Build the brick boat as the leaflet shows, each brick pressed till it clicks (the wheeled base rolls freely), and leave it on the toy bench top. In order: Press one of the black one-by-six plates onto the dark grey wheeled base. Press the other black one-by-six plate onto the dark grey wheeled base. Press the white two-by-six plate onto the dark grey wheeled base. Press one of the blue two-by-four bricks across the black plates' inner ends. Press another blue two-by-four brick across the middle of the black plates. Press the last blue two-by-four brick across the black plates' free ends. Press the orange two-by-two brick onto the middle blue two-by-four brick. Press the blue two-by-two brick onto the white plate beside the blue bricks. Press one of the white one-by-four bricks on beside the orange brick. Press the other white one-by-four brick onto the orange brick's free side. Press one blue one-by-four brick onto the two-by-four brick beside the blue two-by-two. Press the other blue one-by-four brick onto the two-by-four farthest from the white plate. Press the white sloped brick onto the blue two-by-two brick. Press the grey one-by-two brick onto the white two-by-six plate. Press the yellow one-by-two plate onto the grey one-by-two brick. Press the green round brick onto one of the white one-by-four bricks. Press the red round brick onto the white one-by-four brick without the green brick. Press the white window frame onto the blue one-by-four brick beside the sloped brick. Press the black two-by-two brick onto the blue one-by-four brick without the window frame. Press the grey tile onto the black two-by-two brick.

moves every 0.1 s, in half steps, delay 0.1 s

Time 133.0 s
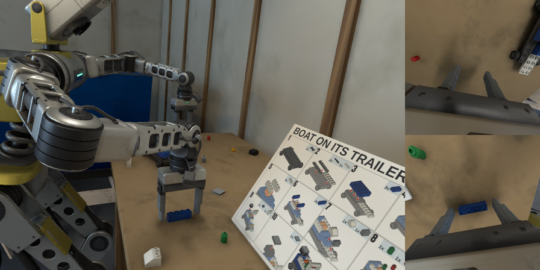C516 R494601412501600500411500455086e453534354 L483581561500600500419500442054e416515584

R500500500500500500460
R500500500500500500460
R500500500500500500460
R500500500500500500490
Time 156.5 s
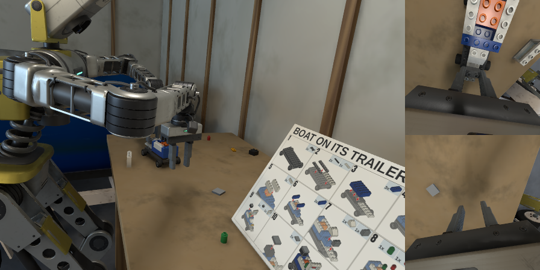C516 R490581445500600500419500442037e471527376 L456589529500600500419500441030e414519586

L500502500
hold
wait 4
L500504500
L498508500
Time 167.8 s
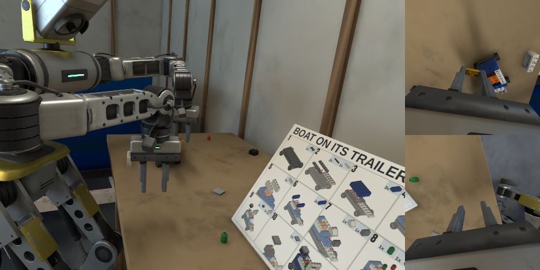C516 R478580405500600500403500477037e434527348 L485575492503598520401501512031e470513551

L463506454498476502500
L478510473500486500500
L489510487
L496508494498498500500
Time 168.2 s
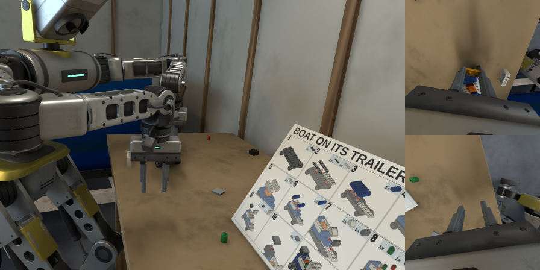C516 R478580405500600500403500477037e434527348 L476576481499598520400500493031e475514541

hold
L500502500
hold
hold
B500500501
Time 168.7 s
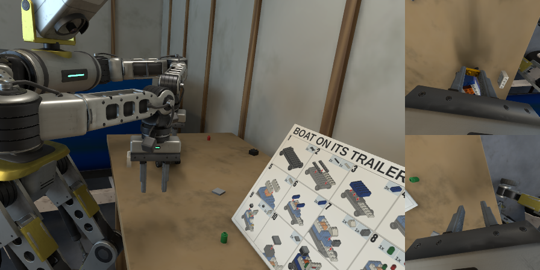C516 R478580405500600500403500477037e434527348 L476577480499598519400500493031e475514542

B499500510
B496500526
R500500502 L500500502 B493500542
B492500555
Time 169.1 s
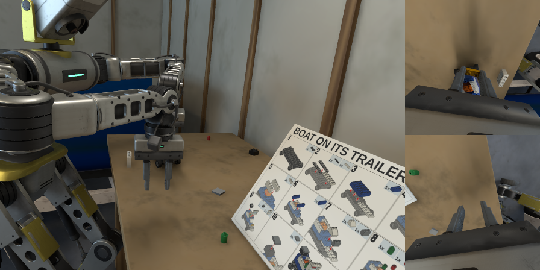C516 R480581412500600500405500470037e440527352 L473577487497598519401500485031e467514548

R500500502 B491499562
L500500502 B491499563
B492500558
B493500548
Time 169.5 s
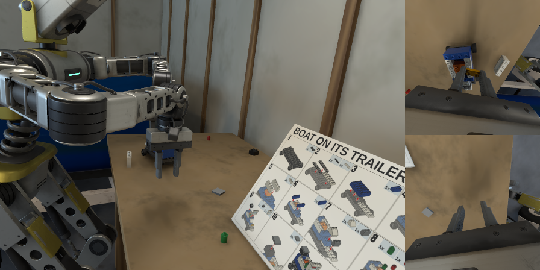C516 R484580432500600500412500453037e456527365 L462577504494598518406500467031e445514563

B495500533
B498500515
L502500498 B502500510
R502500498 L502500496 B508500522
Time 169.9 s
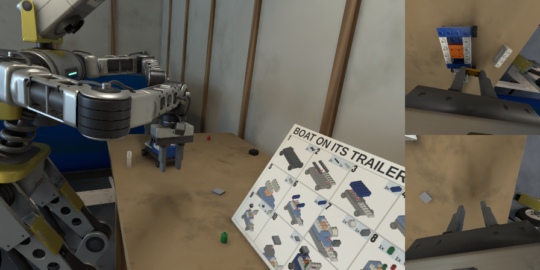C516 R484580439500600500415500447037e461527371 L458577510493598517408500461031e437514567

L500500500 B513500540
R500500504 B517501553
B518501557
B516501552
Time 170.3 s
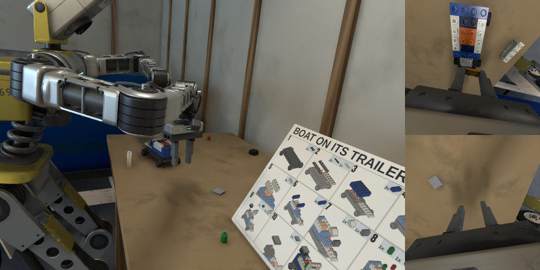C516 R493580457500600500424500435037e481527386 L457577523490598516415500448031e427514577

B512500540
R500500498 B507500523
hold
R500500496 L500500498
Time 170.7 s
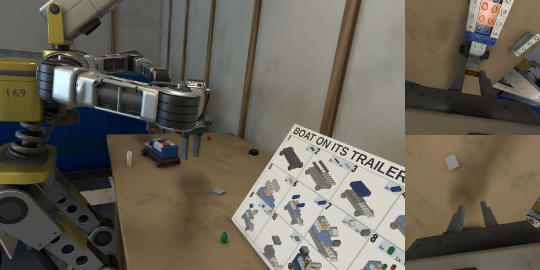C516 R497581467500600500430500429037e490527395 L455577530489598515419500441031e422514581

hold
R500500500
hold
hold
hold
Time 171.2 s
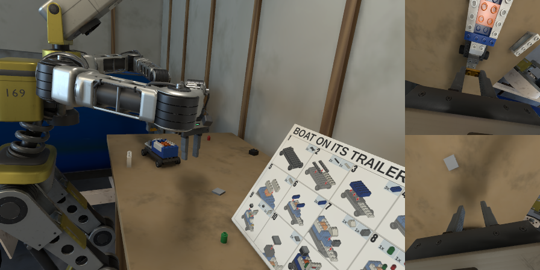C516 R496580466500600500429500429037e489527394 L455577529489598515419500441031e422514581

L502510500
L502522500
L502526500
L500526500
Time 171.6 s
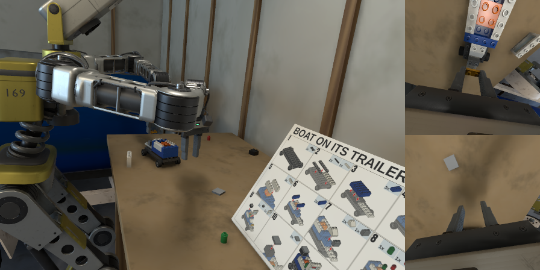C516 R496580466500600500429500429037e490527394 L456581529489598515419500441031e422516580

L500520500
L502510500
L502504500
L500502500
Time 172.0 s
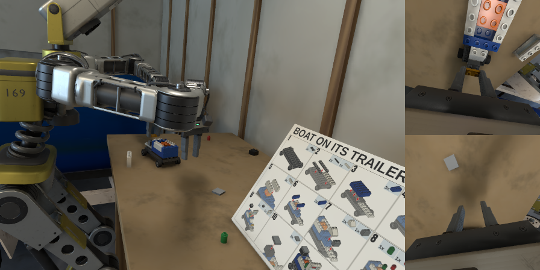C516 R496580466500600500429500429037e490527394 L456584529489598515419500441031e423518580

hold
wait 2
L500504498500500502500
L498510498
L498510498
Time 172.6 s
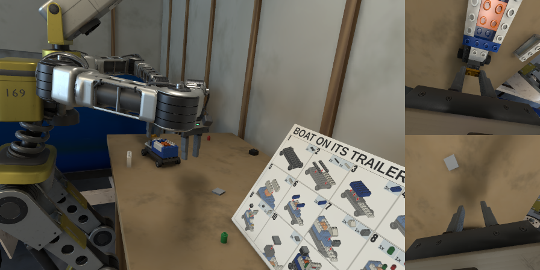C516 R496580466500600500429500429037e490527394 L456585529488598515419500441031e423518580

L500508500
L500506500
hold
hold
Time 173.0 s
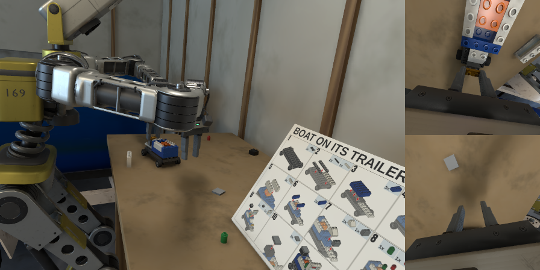C516 R496580466500600500429500429037e490527394 L456586529488598515419500441031e423519580

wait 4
L502500500
L502502500
L502506500
L500508500
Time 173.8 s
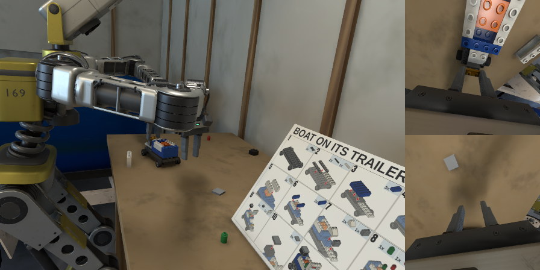C516 R496580466500600500429500429037e490527394 L456587529488598515419500441031e423519580

L500510500
L498514500
L498516500
L498516502
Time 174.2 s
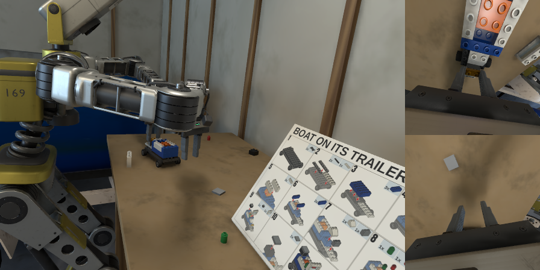C516 R496580466500600500429500429037e490527394 L456588529488598516419500441031e424520580

hold
hold
hold
hold
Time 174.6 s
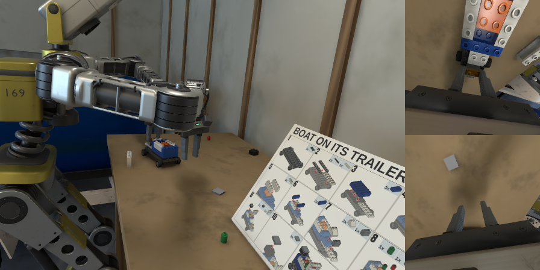C516 R496580466500600500429500429037e490527394 L456588529488598516419500441031e424520580

L500510500
L500502500500500500513
hold
L500500500
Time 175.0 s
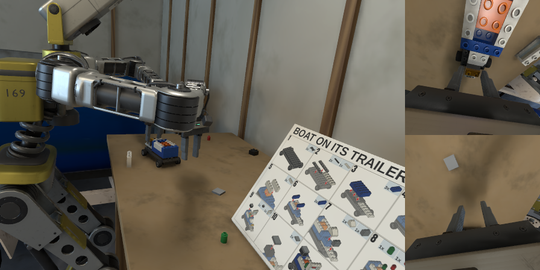C516 R496581466500600500429500429037e490527394 L456588529488598516419500441044e424520580

hold
hold
hold
R508500473500488500500 L504474506
R519500443500472500500 L511446513498500500494
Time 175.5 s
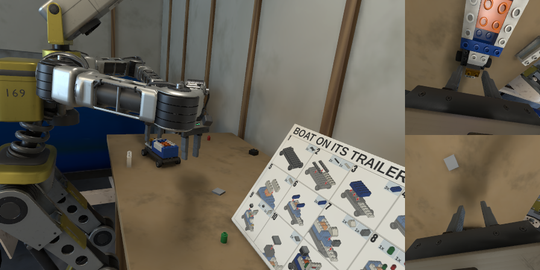C516 R497580466500600500430500428037e489527392 L456587529488598516419500441044e423519580

R529504412500458500500 L528428532496500496500
R538510392500448500500 L543418554494500494500e465460520
R541514381500442500500 L552414565492500492500e467462516
R541516379500440500500 L554414567490500493500e469468514
